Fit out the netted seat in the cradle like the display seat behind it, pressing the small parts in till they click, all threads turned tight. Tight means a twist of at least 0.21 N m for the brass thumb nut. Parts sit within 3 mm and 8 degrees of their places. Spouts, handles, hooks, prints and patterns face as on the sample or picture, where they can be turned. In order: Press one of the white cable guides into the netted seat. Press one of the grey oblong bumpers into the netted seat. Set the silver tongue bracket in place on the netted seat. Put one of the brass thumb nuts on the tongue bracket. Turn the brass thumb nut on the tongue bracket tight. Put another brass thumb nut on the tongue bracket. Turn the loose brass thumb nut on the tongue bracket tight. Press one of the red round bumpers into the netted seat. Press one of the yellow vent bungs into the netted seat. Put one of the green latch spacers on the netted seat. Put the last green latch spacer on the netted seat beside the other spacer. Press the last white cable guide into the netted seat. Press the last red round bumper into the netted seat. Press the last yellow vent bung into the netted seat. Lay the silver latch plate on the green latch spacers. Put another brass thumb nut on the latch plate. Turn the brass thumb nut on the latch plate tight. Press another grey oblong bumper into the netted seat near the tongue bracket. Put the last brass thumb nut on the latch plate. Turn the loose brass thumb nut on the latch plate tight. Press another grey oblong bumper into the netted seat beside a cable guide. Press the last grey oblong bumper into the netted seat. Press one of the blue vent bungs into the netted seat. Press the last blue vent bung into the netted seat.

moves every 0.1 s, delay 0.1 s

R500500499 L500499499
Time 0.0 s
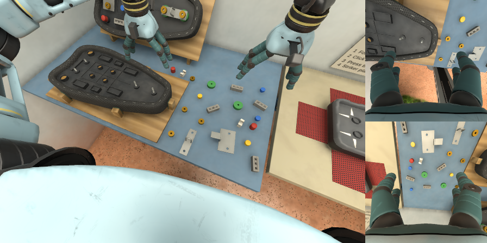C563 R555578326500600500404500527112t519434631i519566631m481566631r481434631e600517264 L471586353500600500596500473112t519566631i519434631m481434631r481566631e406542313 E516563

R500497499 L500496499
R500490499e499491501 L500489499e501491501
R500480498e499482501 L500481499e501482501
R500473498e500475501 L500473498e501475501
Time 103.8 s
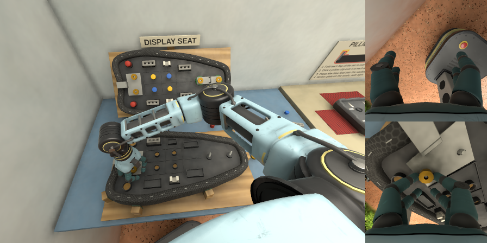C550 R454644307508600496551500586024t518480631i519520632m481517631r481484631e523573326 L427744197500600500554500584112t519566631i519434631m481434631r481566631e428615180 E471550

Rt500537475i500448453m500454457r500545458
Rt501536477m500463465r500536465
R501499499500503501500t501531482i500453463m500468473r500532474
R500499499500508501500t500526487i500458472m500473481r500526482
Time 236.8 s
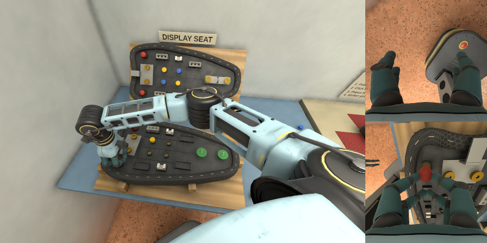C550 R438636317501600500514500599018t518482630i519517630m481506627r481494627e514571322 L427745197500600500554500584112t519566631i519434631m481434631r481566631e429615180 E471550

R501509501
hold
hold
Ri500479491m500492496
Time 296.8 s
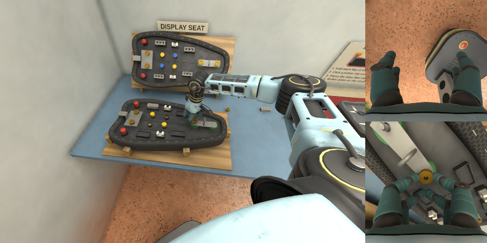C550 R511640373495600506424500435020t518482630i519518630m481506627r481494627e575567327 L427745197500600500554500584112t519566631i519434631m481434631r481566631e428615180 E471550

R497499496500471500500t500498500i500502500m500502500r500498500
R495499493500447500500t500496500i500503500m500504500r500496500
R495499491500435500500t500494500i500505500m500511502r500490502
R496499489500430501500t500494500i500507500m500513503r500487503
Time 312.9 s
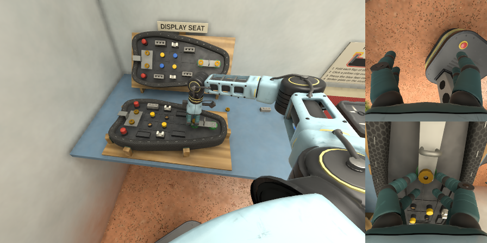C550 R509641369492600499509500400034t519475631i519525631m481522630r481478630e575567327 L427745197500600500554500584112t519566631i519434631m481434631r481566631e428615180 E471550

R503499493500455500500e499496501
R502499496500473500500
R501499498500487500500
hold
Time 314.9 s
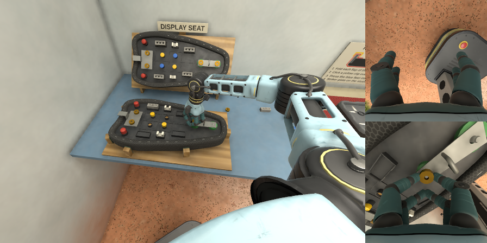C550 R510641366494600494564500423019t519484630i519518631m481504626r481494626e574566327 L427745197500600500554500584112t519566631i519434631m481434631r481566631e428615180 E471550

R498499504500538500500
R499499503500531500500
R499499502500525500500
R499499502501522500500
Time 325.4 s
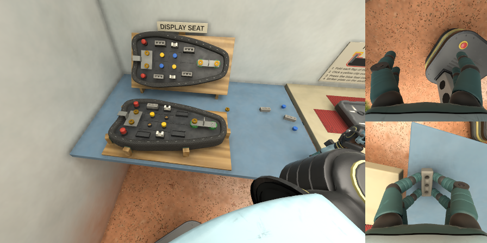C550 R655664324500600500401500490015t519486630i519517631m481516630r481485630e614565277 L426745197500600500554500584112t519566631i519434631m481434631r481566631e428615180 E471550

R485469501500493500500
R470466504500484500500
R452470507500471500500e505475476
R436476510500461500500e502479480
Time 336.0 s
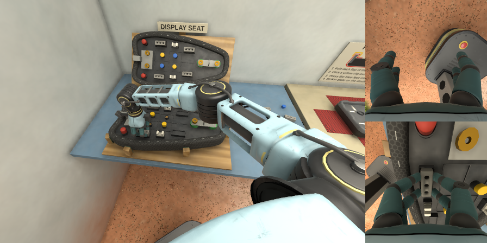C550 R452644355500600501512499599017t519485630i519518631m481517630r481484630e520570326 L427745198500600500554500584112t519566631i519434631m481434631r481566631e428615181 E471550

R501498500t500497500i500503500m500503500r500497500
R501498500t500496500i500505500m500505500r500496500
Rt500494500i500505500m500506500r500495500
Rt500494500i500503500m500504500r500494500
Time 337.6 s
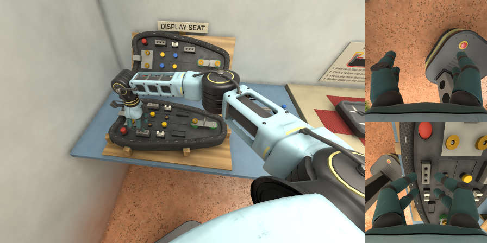C550 R452630355500600501512499599032t519476631i519524631m481524631r481476631e523564328 L427744197500600500554500584112t519566631i519434631m481434631r481566631e429615180 E471550

hold
B501497502
B503488506
B506475513
B509462520
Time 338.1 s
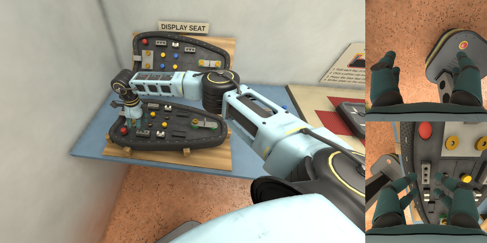C550 R452630355501600501512499599032t519476631i519524631m481524631r481476631e525564331 L428745198501600500554500584112t519566631i519434631m481434631r481566631e432615182 E471550

B512452526
B514445529
B515442531
B515441532
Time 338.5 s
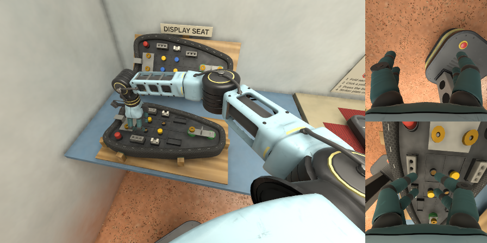C550 R452630355500600501512499599032t519476631i519524631m481524631r481476631e523564328 L427744198500600500554500584112t519566631i519434631m481434631r481566631e429615180 E471550

B514443531
B513448528
B511456524
B508466518
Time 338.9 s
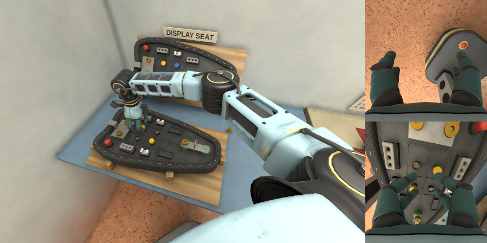C550 R452630354500600501512499599032t519476631i519524631m481524631r481476631e522564328 L427744197500600500554500584112t519566631i519434631m481434631r481566631e428615179 E471550

B505479512
B502492505
hold
hold
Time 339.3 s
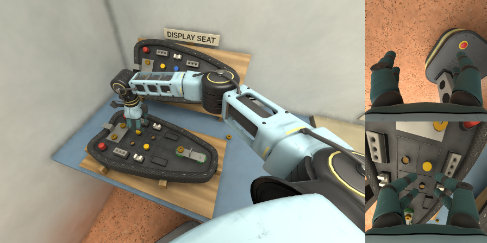C550 R451630354500600501512499599032t519476631i519524631m481524631r481476631e522564327 L426744196500600500554500584112t519566631i519434631m481434631r481566631e428615179 E471550

hold
hold
hold
hold
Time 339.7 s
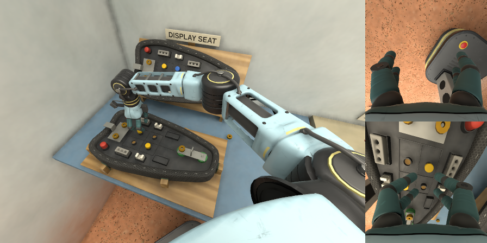C550 R452630355500600501512499599032t519476631i519524631m481524631r481476631e523564328 L427744197500600500554500584112t519566631i519434631m481434631r481566631e429615180 E471550

hold
hold
hold
hold
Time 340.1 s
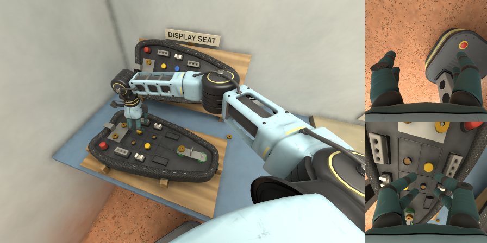C550 R452630355500600501512499599032t519476631i519524631m481524631r481476631e523564328 L427745197500600500554500584112t519566631i519434631m481434631r481566631e429615180 E471550

R506497500t500496500i500504500m500504500r500496500
R513495500
R529497502500499500500i500504500
R546500503500499499500
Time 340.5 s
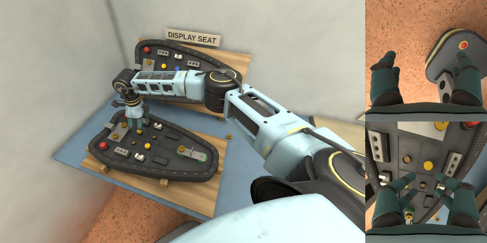C550 R454629355500600501512499599038t519472631i519527631m481527631r481473631e525563329 L427745197500600500554500584112t519566631i519434631m481434631r481566631e429615180 E471550

R562504505499498499500
R573506506499498498500
R579507506499498498500
R581507505499498498500
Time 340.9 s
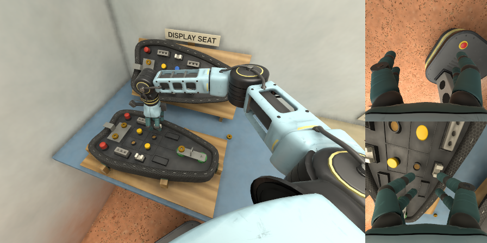C550 R476631357501600501509499600040t519472631i519528631m481528631r481472631e547563333 L427744197500600500554500584112t519566631i519434631m481434631r481566631e428615180 E471550

R582507505499497498500
R582508505
R582508506499498497500
R582509506499498497500
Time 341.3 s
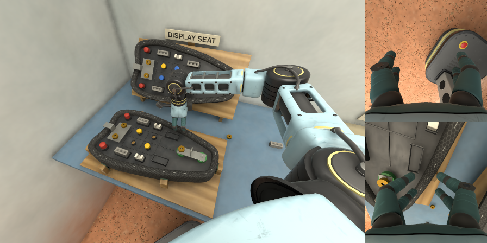C550 R502634359503600501507499600040t519472631i519528631m481528631r481472631e570562329 L427744197500600500554500584112t519566631i519434631m481434631r481566631e428615180 E471550

R581511505499497497500
R581514505
R580516505499498498500
R579517506500498498500
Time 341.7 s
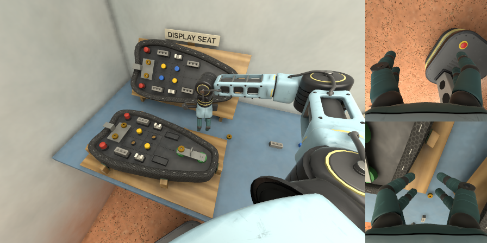C550 R525637361505600500504500600040t519472631i519528631m481528631r481472631e583561323 L427744197500600500554500584112t519566631i519434631m481434631r481566631e428615180 E471550

R579518505500498497500
R578518505500497497500
R571517504
R561517504500498498500
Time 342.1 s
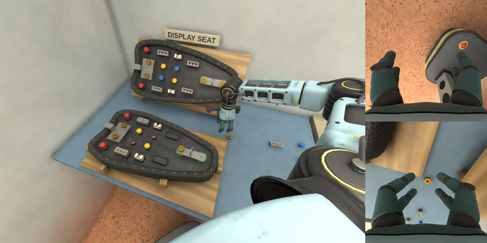C550 R551643363507600500501500600040t519472631i519528631m481528631r481472631e596560313 L427744197500600500554500584112t519566631i519434631m481434631r481566631e428615180 E471550

R543521502
R525526501
R511524500
R504518500
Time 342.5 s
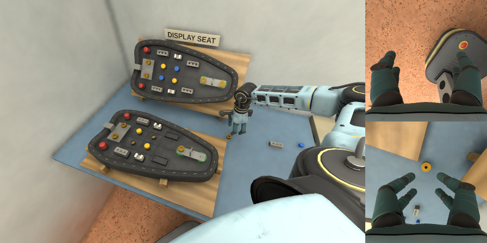C550 R565652364508600500500500600040t519472631i519528631m481528631r481472631e600561309 L427744197500600500554500584112t519566631i519434631m481434631r481566631e428615180 E471550

R500510499
hold
hold
R500500499
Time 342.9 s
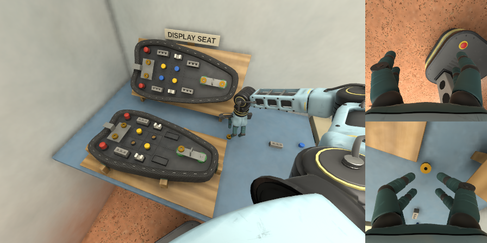C550 R565654364508600500500500600040t519472631i519528631m481528631r481472631e599561310 L427744197500600500554500584112t519566631i519434631m481434631r481566631e428615180 E471550

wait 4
R498499499
hold
hold
hold
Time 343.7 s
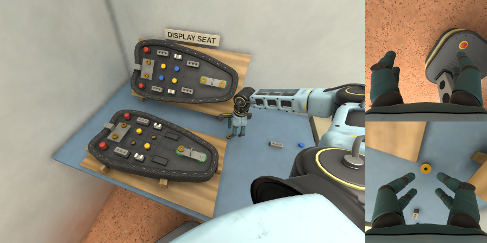C550 R565654364508600500500500600040t519472631i519528631m481528631r481472631e599561310 L427744197500600500554500584112t519566631i519434631m481434631r481566631e428615180 E471550

hold
R500504499500498500500
R499509499500496500500
R500515499500496500500
R500519499500496500500
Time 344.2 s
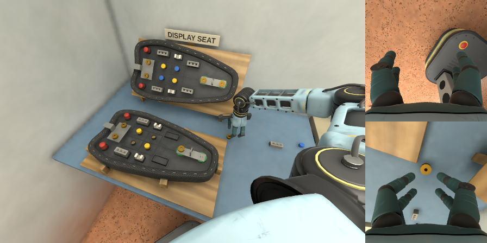C550 R564656364508600500498500600040t519472631i519528631m481528631r481472631e598562311 L427744197500600500554500584112t519566631i519434631m481434631r481566631e428615180 E471550

R501522499e492504508
R501522499
R501518500
R501513500t500505500i500494500m500495500r500505500
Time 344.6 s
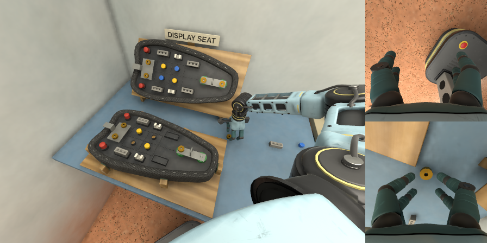C550 R565663364508600500495500600040t519472631i519528631m481528631r481472631e596564313 L427744197500600500554500584112t519566631i519434631m481434631r481566631e428615180 E471550

R501507499i500494499m500495499r500505499
Rt500516495i500474491m500475492r500525492
Rt500504500i500495500m500496500r500504500
Rt500500501i500503501m500499501r500501501
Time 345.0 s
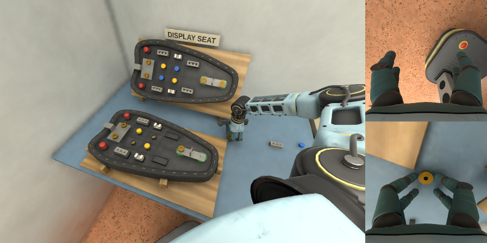C550 R565666364508600500495500600022t519480629i519518629m481515628r481485628e595564314 L427744197500600500554500584112t519566631i519434631m481434631r481566631e428615180 E471550

Rt500503500i500493499m500498501r500502501
Rt500520492i500469484m500472486r500528486
R500500499t500533481i500453465m500456466r500544467
Rt500536477i500452459m500460463r500540464
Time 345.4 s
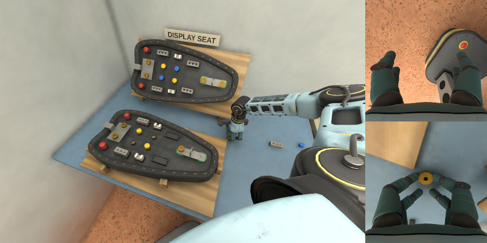C550 R565666364508600500495500600019t519481630i519516629m481505626r481494626e595564314 L427744197500600500554500584112t519566631i519434631m481434631r481566631e428615180 E471550

Rt499528483i500462469m500466471r500535471
Rt499491506i500516508m500512506r500488506
hold
hold
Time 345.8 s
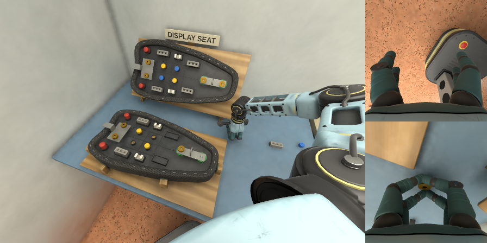C550 R565666364508600500495500600000t518489628i519502624m481507627r481493627e595564314 L427744197500600500554500584112t519566631i519434631m481434631r481566631e428615180 E471550

Rt500496502i500510504m500508503r500491503
Rr500496501
R500498499t500492500i500509501m500509500r500491500
R500493499t500489500i500512501m500512500r500489500
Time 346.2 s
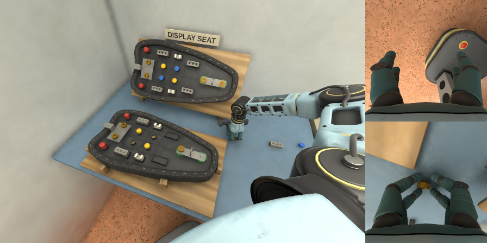C550 R565666364508600500495500600017t518483631i519516631m481517631r481483631e595564314 L427744197500600500554500584112t519566631i519434631m481434631r481566631e428615180 E471550

R499486499r500490500
R499476499i500506500
R498470499
R499471499
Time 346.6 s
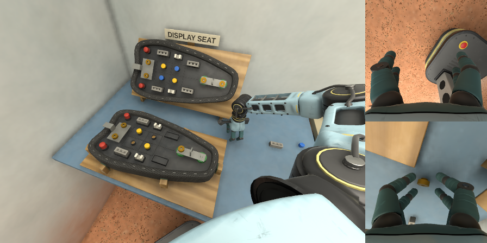C550 R565663364508600500495500600038t518473631i519527631m481527631r481473631e596563313 L427744197500600500554500584112t519566631i519434631m481434631r481566631e428615180 E471550

R499478499
R499487499
hold
hold
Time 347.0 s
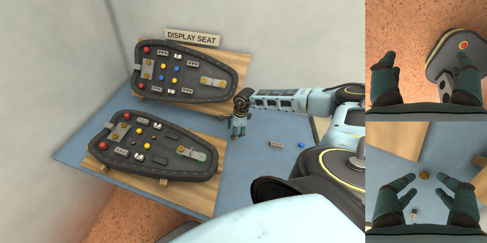C550 R565655364508600500495500600039t518472631i519528631m481528631r481472631e599561310 L427744197500600500554500584112t519566631i519434631m481434631r481566631e428615180 E471550

hold
R502497498500503501500m500499500r500501500
R504495497500507502500
R509491495500515503500
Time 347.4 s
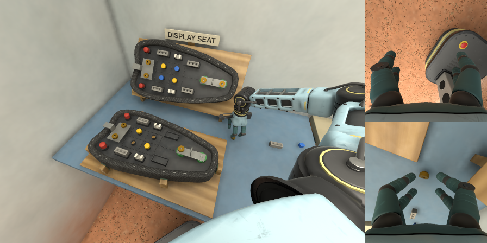C550 R565654363507600500498500600039t518472631i519528631m481528631r481472631e600561310 L427744197500600500554500584112t519566631i519434631m481434631r481566631e428615180 E471550

R512488494501521505500
R514487493501523505500
R514490493501522505500
R511499495501515504500
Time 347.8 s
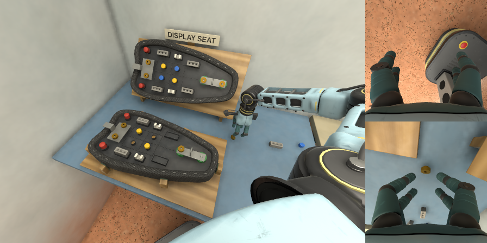C550 R569650362502600500521500598039t518472631i519528631m481528631r481473631e603559305 L427744197500600500554500584112t519566631i519434631m481434631r481566631e428615180 E471550

R507509496
R503513498500503501500
R501512499
R500508499
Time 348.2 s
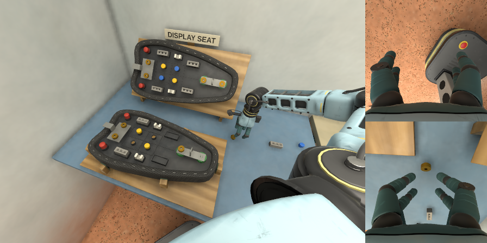C550 R571653361500600500528500596039t518472631i519528631m481527631r481473631e604559304 L427744197500600500554500584112t519566631i519434631m481434631r481566631e428615180 E471550

hold
hold
hold
hold
R499504499
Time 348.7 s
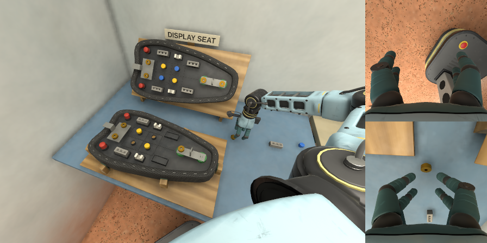C550 R571655361500600500528500596039t518472631i519528631m481527631r481473631e603559305 L427744197500600500554500584112t519566631i519434631m481434631r481566631e428615180 E471550

R498509499
R498515499500501500500
R498519499
R499521499
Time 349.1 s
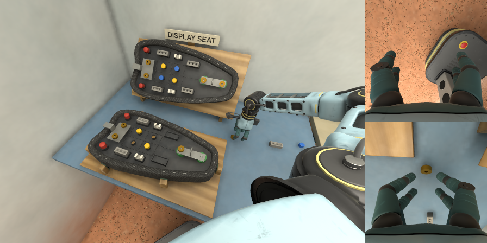C550 R570659361500600500529500596039t518472631i519528631m481527631r481473631e602560307 L427744197500600500554500584112t519566631i519434631m481434631r481566631e428615180 E471550

R499521499
R500518499
R500513499t500506500i500494500m500493500r500506500
R500507500t500505499i500493499m500493499r500507499
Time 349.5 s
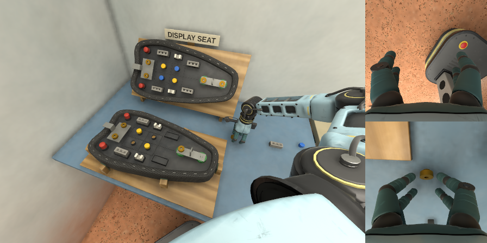C550 R570665361500600500529501596037t518474631i519527631m481526631r481474631e600563309 L427744197500600500554500584112t519566631i519434631m481434631r481566631e428615180 E471550

R499503499t500518494i500473490m500473490r500527490
Rt500505500i500495500m500494500r500505500
R500500499t500497501i500503501m500499501r500501501
Rt500513496i500479492m500487495r500513495
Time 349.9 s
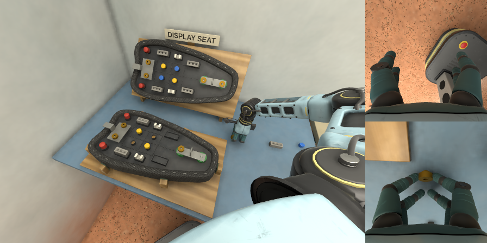C550 R570666361500600500529500596023t518480630i519519630m481512628r481488628e599563309 L427744197500600500554500584112t519566631i519434631m481434631r481566631e428615180 E471550

Rt500528485i500459473m500465475r500535476
Rt500536477i500452459m500457461r500543461
Rt500532481i500455465m500468472r500532472
Rt500531483i500455466m500468474r500532474
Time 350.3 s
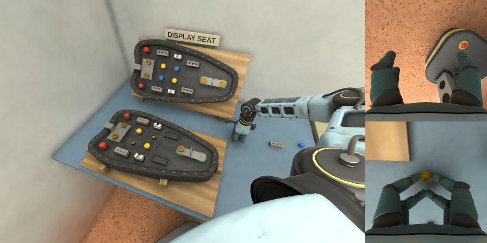C550 R570666361500600500529500596018t518483629i519517630m481504626r481495626e599563309 L427744197500600500554500584112t519566631i519434631m481434631r481566631e428615180 E471550

Rt501530484i500455467m500469475r500531475
Ri500456468m500470476r500530476
Rt500529485i500457469m500470477r500530477
Ri500457470m500471478r500529478
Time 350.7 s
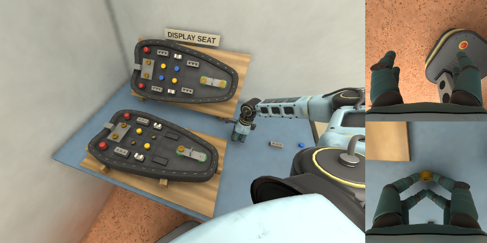C550 R570666361500600500529500596019t519483629i519517630m481505626r481495626e599563309 L427744197500600500554500584112t519566631i519434631m481434631r481566631e428615180 E471550

Rt500528486
R499495499i500458471m500472479r500528479
R499489499t500527486
R500477499
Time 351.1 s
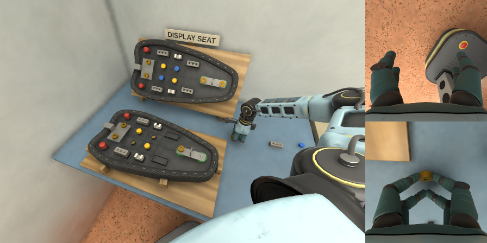C550 R570666361500600500529500596019t519482629i519517630m481505626r481495626e599563309 L427744197500600500554500584112t519566631i519434631m481434631r481566631e428615180 E471550

R503462498t500527487i500459472m500473480r500527480
R504456498498500492500
R505460498494500479500
R505469498490500467500
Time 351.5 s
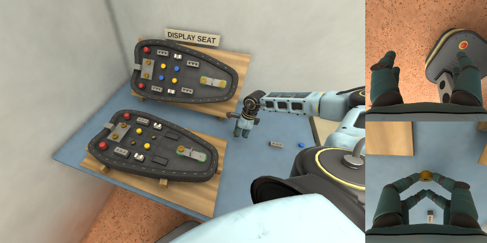C550 R571655361504600499529500596019t519482629i519517630m481505626r481495626e603560306 L427744197500600500554500584112t519566631i519434631m481434631r481566631e428615180 E471550

R507476499488500459500e467508536
R507479500488500459500
R508482500490500462500
R508488499492500470500t500526487i500460473m500474481r500526481
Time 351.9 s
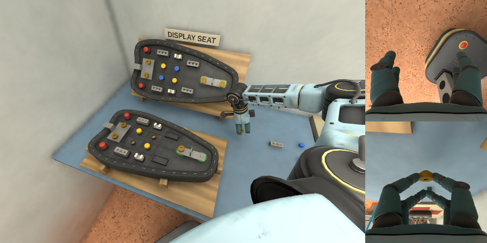C550 R575647360543589486529501596019t519482629i519517630m481505626r481495626e595561314 L427744197500600500554500584112t519566631i519434631m481434631r481566631e428615179 E471550

R508496498494500478500
R507511498496500486500
R505528498i500459472m500473480
R502539499
